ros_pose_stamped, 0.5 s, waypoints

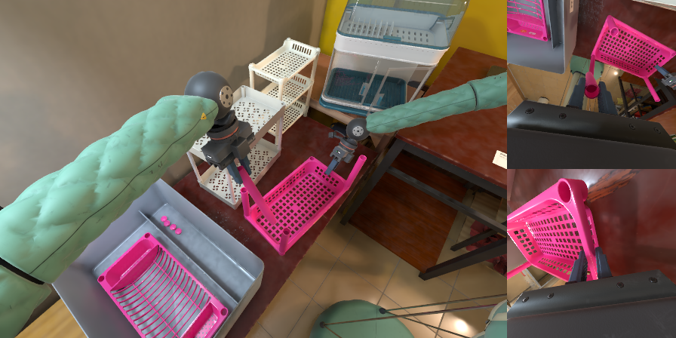R 693 -174 63, -11 55 -83, 17 -81 -56, 16. L 645 252 433, -28 -10 -95, 36 -93 -1, 23. Base. Camera 350 377 904, 51 -27 -82, -51 -86 -3
right_pose: {position: {x: 0.6933, y: -0.1740, z: 0.0629}, orientation: {x: -0.951, y: -0.098, z: 0.029, w: 0.290}}
right_gripper: {position: 0.0164}
left_pose: {position: {x: 0.6446, y: 0.2524, z: 0.4332}, orientation: {x: 0.972, y: 0.180, z: -0.150, w: 0.025}}
left_gripper: {position: 0.0228}
base: {forward: 0.0000, left: 0.0000, turn_left: 0.000}

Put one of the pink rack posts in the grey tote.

right_pose: {position: {x: 0.6926, y: -0.1732, z: 0.0612}, orientation: {x: -0.951, y: -0.098, z: 0.030, w: 0.292}}
right_gripper: {position: 0.0000}
left_pose: {position: {x: 0.6053, y: 0.3714, z: 0.4254}, orientation: {x: 0.958, y: 0.178, z: -0.220, w: 0.038}}
left_gripper: {position: 0.0003}
base: {forward: 0.0002, left: 0.0001, turn_left: 0.000}
